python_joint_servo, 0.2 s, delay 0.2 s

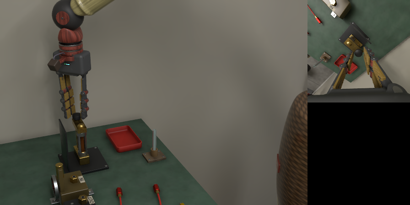R joints -2 48 16 60 0 57 101, 786 25 156, -1 0 -100, 99 -15 -1, 34. Torso joints 309. Camera 369 988 654, 18 -89 -42, -98 -20 1
arm.servo_j([-0.033, 0.834, 0.276, 1.047, -0.003, 0.988, 1.760])
arm.gripper.move(0.034)
torso.move(0.309)

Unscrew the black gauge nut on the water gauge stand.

arm.servo_j([-0.033, 0.836, 0.277, 1.041, 0.002, 0.993, 2.496])
arm.gripper.move(0.018)
